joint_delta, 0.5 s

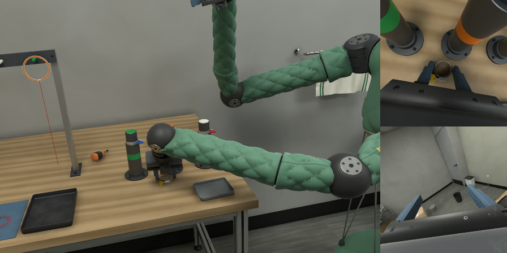R joints 66 30 -17 112 -104 67 16, 775 -135 567, 56 83 -7, 80 -56 -19, 110. L joints 70 4 -60 55 -97 85 -61, 957 -166 18, -13 -48 -87, -97 26 0, 47. Torso joints 558. Camera 1218 856 609, -31 -88 -37, -93 35 -6

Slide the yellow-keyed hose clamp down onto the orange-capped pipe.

L501499499498501502500489
